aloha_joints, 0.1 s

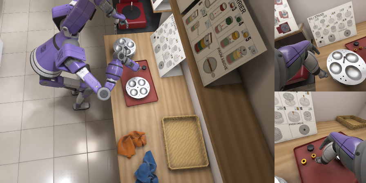R joints 83 53 -45 128 32 -99 107, 549 -214 65, 33 29 -90, 67 -74 0, 21, tips 15 22 125, 15 72 126, 7 44 74, -10 40 67. L joints 134 53 -76 130 73 -83 87, 484 93 184, 2 -27 -96, -100 -6 -1, 52, tips 15 -1 124, 15 -92 125, 6 -44 74, -10 -40 66. Torso joints 290. Base. Camera 245 -1101 1551, 16 41 -90, 97 -22 7
[2.342, 0.920, -1.331, 2.264, 1.268, -1.449, 1.510, 0.54, 0.015, -0.001, 0.124, 0.015, -0.092, 0.125, 0.006, -0.044, 0.074, -0.010, -0.040, 0.066, 1.449, 0.917, -0.783, 2.229, 0.551, -1.732, 1.868, 0.21, 0.015, 0.022, 0.125, 0.015, 0.072, 0.126, 0.007, 0.044, 0.074, -0.010, 0.040, 0.067, 0.290, 0.000, 0.000, 0.000]

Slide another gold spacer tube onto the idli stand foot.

[2.341, 0.921, -1.331, 2.264, 1.268, -1.449, 1.510, 0.53, 0.015, -0.002, 0.124, 0.016, -0.092, 0.125, 0.006, -0.044, 0.075, -0.010, -0.040, 0.066, 1.446, 0.909, -0.790, 2.221, 0.539, -1.731, 1.871, 0.20, 0.015, 0.024, 0.124, 0.015, 0.070, 0.125, 0.007, 0.044, 0.074, -0.010, 0.040, 0.067, 0.290, 0.000, 0.000, 0.000]
